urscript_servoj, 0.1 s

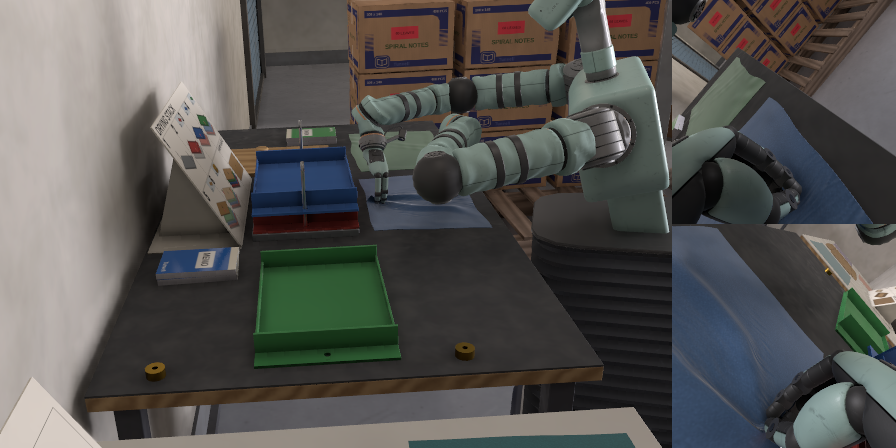R joints 95 26 -67 64 135 -81 -35, 557 68 832, 0 1 -100, -32 95 1, 0, tips 14 36 102, 17 48 104, 3 47 104. L joints 84 53 -69 132 82 -67 48, 393 3 831, 0 -1 -100, -32 95 -1, 0, tips 13 -42 101, 17 -47 104, 3 -46 103. Torso joints 138. Base. Camera 193 1610 1444, 27 -88 -39, -96 -28 -3
servoj([1.6538, 0.4564, -1.1628, 1.1164, 2.3506, -1.4224, -0.6130]) # right
rq_move(255) # right
set_thumb([0.014, 0.036, 0.102]) # right
set_index([0.017, 0.048, 0.104]) # right
set_middle([0.003, 0.047, 0.104]) # right
servoj([1.4711, 0.9248, -1.2006, 2.3004, 1.4325, -1.1770, 0.8419]) # left
rq_move(255) # left
set_thumb([0.013, -0.042, 0.101]) # left
set_index([0.017, -0.047, 0.104]) # left
set_middle([0.003, -0.046, 0.103]) # left
set_torso([0.138])
set_base([0.000, 0.000, 0.0000])

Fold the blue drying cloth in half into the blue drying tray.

servoj([1.6529, 0.4550, -1.1626, 1.1134, 2.3505, -1.4224, -0.6152]) # right
set_thumb([0.015, 0.045, 0.099]) # right
set_index([0.017, 0.039, 0.101]) # right
set_middle([0.003, 0.044, 0.103]) # right
servoj([1.4696, 0.9241, -1.2018, 2.2989, 1.4306, -1.1770, 0.8404]) # left
rq_move(237) # left
set_thumb([0.012, -0.030, 0.104]) # left
set_index([0.018, -0.049, 0.106]) # left
set_middle([0.003, -0.049, 0.105]) # left
